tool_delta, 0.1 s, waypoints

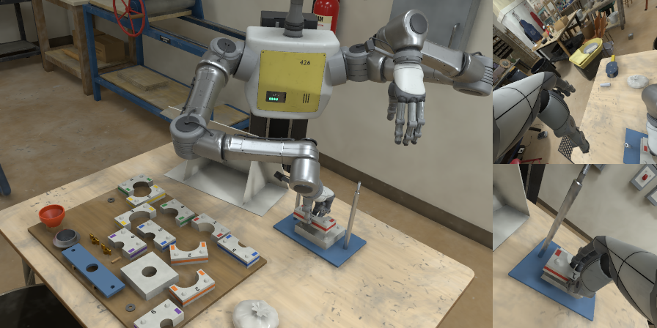R 248 859 1106, -1 100 1, 69 0 73, 25, tips 15 31 134, 25 71 135, 7 72 135, -11 46 60. L 384 490 998, 0 100 0, -2 0 100, 104, tips 9 10 133, 25 -112 135, 6 -113 135, -11 -113 131. Base. Camera 953, 3 52 85, 100 -6 0

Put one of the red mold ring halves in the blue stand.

R493505509500499499485t501518495i499491498m499489496r500500500 L500500500500500500500 B500500500
